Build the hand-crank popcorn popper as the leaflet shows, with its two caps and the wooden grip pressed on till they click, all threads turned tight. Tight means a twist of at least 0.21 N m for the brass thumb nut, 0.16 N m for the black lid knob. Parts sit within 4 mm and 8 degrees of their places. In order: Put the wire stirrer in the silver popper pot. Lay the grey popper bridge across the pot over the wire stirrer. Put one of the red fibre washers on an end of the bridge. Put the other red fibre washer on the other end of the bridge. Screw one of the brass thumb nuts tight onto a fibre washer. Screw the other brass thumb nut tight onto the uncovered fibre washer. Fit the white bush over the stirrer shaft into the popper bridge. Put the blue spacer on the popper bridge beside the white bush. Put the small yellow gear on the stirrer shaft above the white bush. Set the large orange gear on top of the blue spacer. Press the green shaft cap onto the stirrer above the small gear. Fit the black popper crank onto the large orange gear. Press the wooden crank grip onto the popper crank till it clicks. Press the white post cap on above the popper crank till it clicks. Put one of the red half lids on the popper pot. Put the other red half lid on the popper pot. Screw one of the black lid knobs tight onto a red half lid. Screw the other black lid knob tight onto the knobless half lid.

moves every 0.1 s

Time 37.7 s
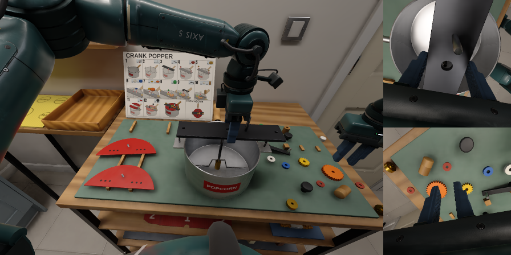C540 R606589316500600500407500537022e632525247 L530577332501600501492501400060e457508314 E509541

L494505501
L488511501
L490513501
L496511501
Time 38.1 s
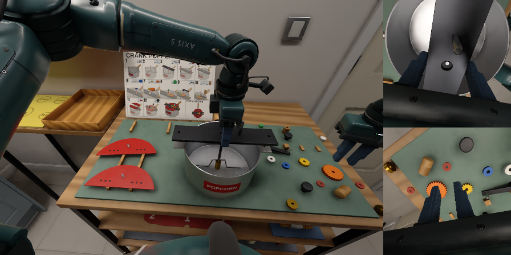C540 R606589316500600500407500537022e632525247 L526582332502600501492501400060e454509315 E509541

L500509500
L500507500
L500503500
hold
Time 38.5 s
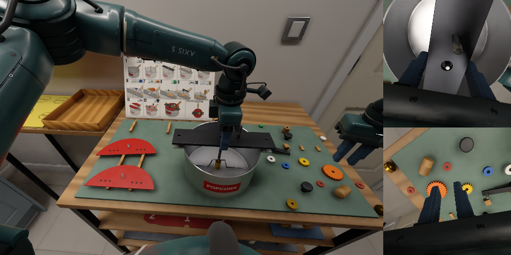C540 R606589316500600500407500537022e632525247 L526585332501600500492501400060e454511316 E509541

hold
L500504500
L500509500
L500511500
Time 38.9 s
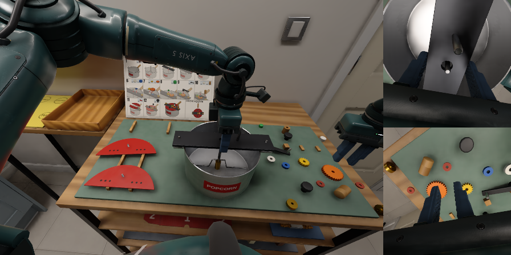C540 R606589316500600500407500537022e632525247 L526588332501600501491501400060e455512316 E509541

L500510500500500500518
L499506500
hold
L500500500
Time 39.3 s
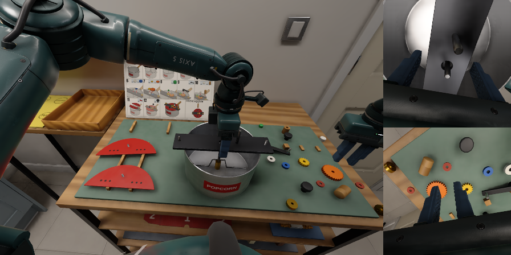C540 R606589316500600500407500537022e632525247 L526590332501600501491501400078e455513317 E509541

hold
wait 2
R500510500500499500512 L499488500
R500523500 L495476499
R500535500500498500500e502515504 L478476499
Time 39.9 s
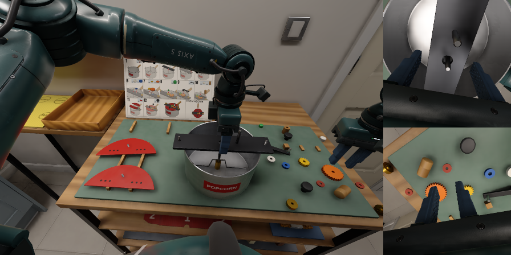C540 R606594317500600500407500537032e632527248 L525585332501600501492501400078e453511316 E509541

R499542500500497500500 L461483498
R499539500500497500500 L451489498e454489492
R500531500500498500500 L449493497e452491489
R500517500 L449495496
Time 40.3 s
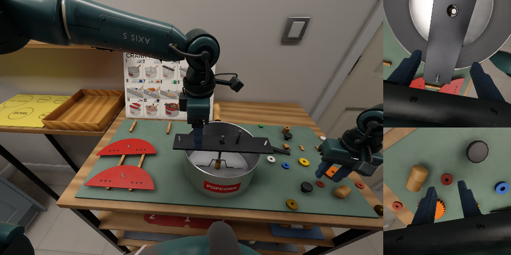C540 R606609317500600500406500533034e632533251 L509579332502600501491501400078e434506313 E509541

L448496497
L449497498
L449498498
L449498497499500501500e457506478
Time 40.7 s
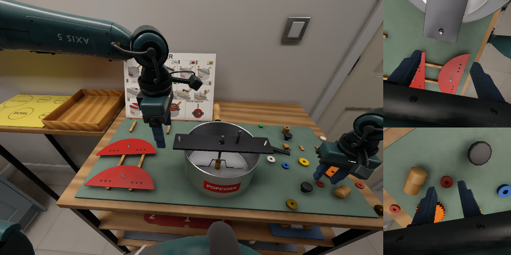C540 R606612317500600500406500533034e632533251 L483578331502600501491501400078e412508306 E509541

L449498497e459508475
L449499497e460512473
L449499497
L449499498
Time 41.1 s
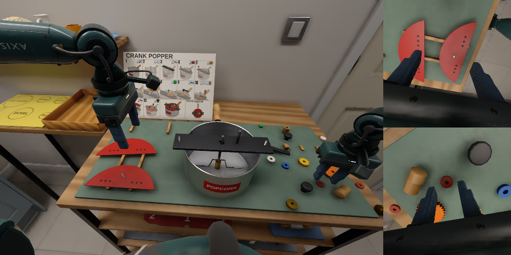C540 R606612317500600500406500533034e632533251 L460577330501600500492501400078e394513294 E509541

L449500498
L449500498500501501500
L450500498
L456499498
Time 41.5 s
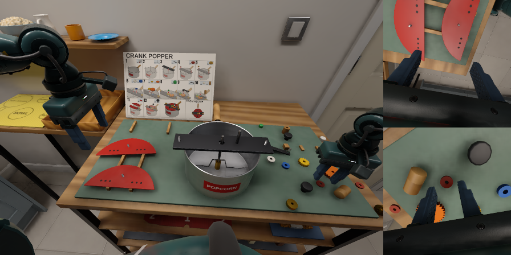C540 R606611317500600500406500533034e632533251 L437577329501600500491501400078e380525280 E509541

L465499499
L480500500
hold
hold
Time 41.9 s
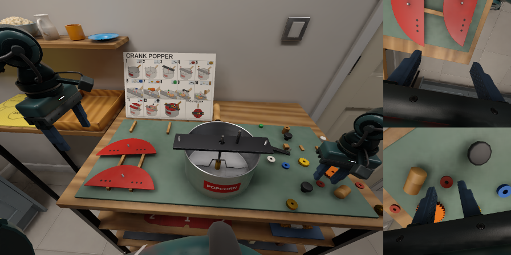C540 R606611317500600500406500533034e632533251 L428577329501600500491500400078e376530275 E509541

hold
R500507498
R499513497
R500514498
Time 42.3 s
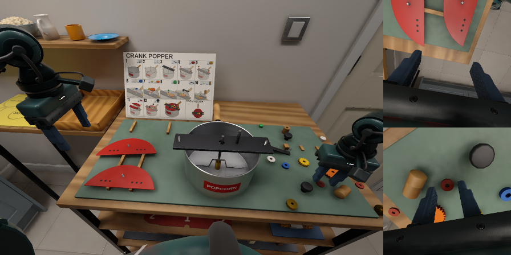C540 R606614316500600500406500533034e632534252 L428577329500600500491500400078e376530275 E509541

R500511500
R500506500
hold
hold
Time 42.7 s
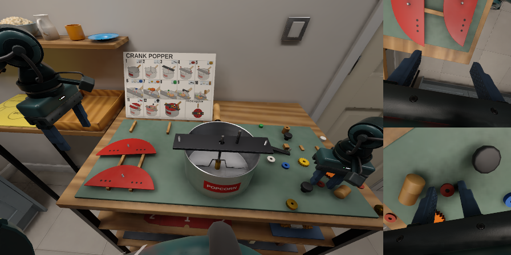C540 R606617316500600500406500533034e632535252 L428577329500600500491500400078e376530275 E509541

R500500500500500500466
hold
hold
hold
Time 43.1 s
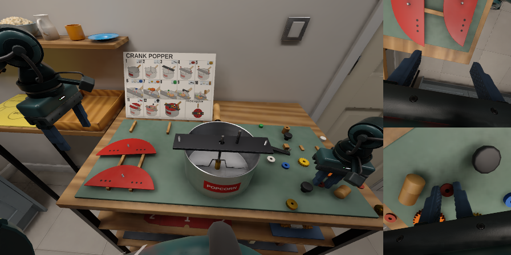C540 R606617316500600500406500533020e632535252 L428577329500600500491500400078e376530275 E509541

hold
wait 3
R500489500
R499476500500499500500
R496464501500497500500
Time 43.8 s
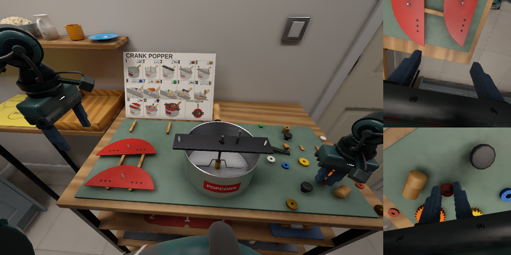C540 R605612316500600500405500532020e632534251 L428577329500600500491500400078e376530275 E509541

R492456502500496500500
R485453503500495500500
R477454504500494500500e494481507
R470459506499493500500e490479514
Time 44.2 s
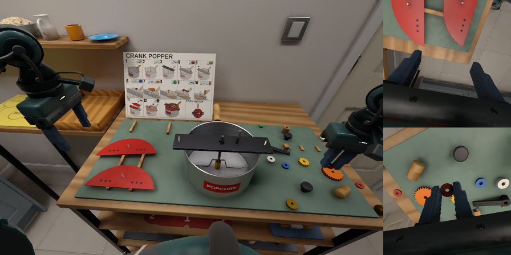C540 R599592317500600500403500525020e631528251 L428577329500600500491500400078e376530275 E509541

R464463507499492500500e487480519 Le500496499
R459469507500492500500e484481522
R455474508500491500500e481481525 L500499500
R452478509500491501500e478483527
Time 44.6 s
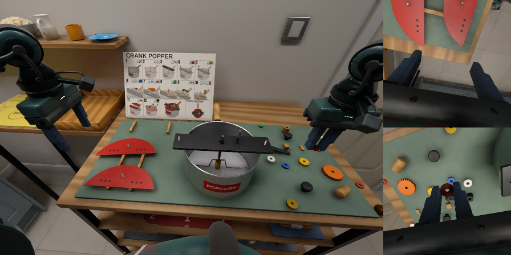C540 R581578321501600500401501512020e624519261 L428577329500600500491500400078e376529275 E509541

R451482509500491501500e476484527
R451486509500491500500e473486528
R450489509500490500500e470488529
R448492509500490501500e468491528
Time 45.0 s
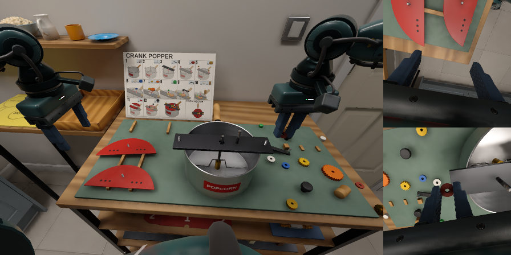C540 R560571325501600500400501498020e612512274 L428577329500600500491500400078e376529275 E509541

R448494509500491501500e466493527
R448496509500491501500e463494526
R448499509500491501500
R448501509501491500500
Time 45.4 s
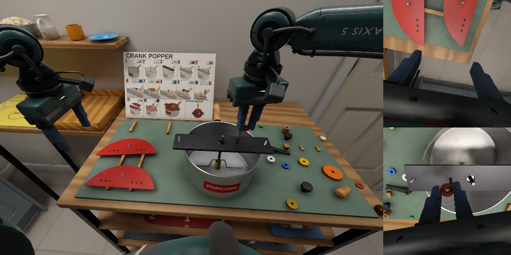C540 R539569329500600499401500485020e596510286 L428577329500600500491500400078e376529275 E509541

R448502509501491500500
R448504509500492500500
R448507509500493501500e454504516
R449510509501494501500
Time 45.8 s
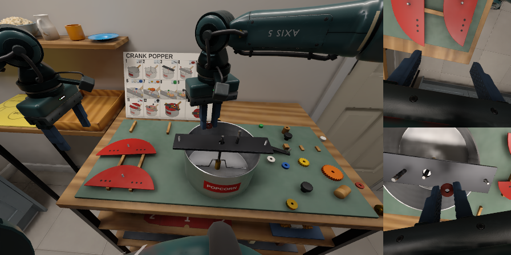C540 R513571334500600499404500472020e576512295 L428577329500600500491500400078e376529275 E509541

R452512508501494500500
R460515507501495500500
R471517505501497501500
R485511503500499501500
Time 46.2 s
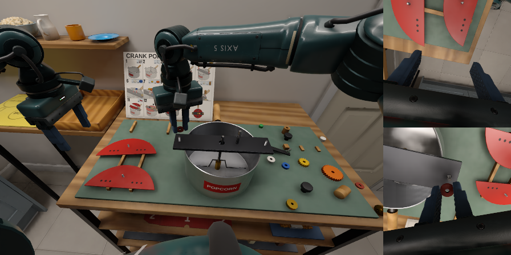C540 R496577337500600500406500465020e559517299 L428577329500600500491500400078e376529275 E509541

hold
hold
hold
R503505496
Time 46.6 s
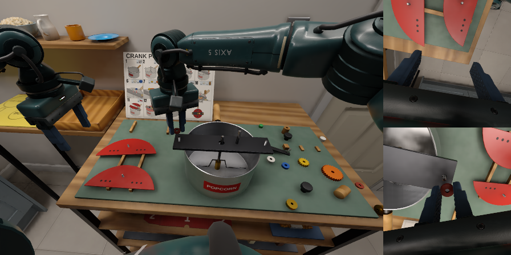C540 R494578338500600500406500465020e558518299 L428577329500600500491500400078e376529275 E509541

R506511492
R505512494
R502509498
R500506499
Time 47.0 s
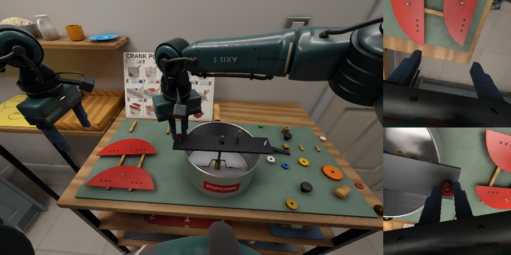C540 R496582336499600500406500465020e561519300 L428577329500600500491500400078e376529275 E509541

hold
hold
hold
R500501499
